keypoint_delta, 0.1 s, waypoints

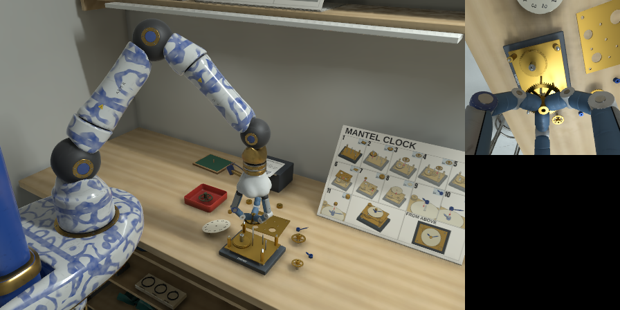R 56 649 905, 0 100 0, 98 0 22, 6, tips 0 -10 132, 10 6 132, -10 5 132. Base. Camera 766, 0 45 89, 100 0 0

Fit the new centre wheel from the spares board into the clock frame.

R500502496507501501495501498t500510493i485491488m514493489
